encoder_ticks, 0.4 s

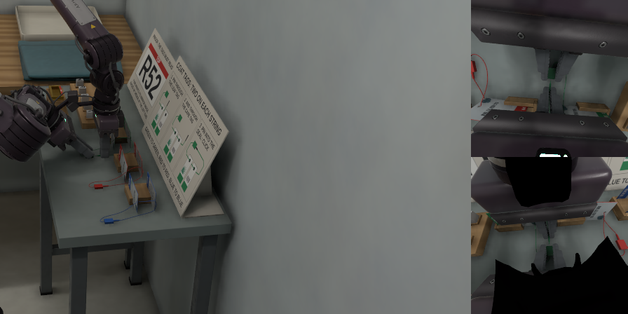R joints 49 20 -97 97 -6 -77 103, 477 33 17, 71 0 -71, 0 -100 0, 13. L joints 89 5 -124 70 -57 9 -21, 520 33 12, 1 0 -100, -1 100 0, 3. Torso joints 720. Base. Camera 200 -1716 1050, 32 81 -50, 95 -30 12
2606,2276,945,3154,1976,1176,3217,13,3060,2108,642,2846,1397,2154,1806,3,720,0,0,2048

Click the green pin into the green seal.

2604,2276,945,3152,1976,1178,3217,0,3062,2115,645,2865,1396,2145,1814,5,720,0,0,2048
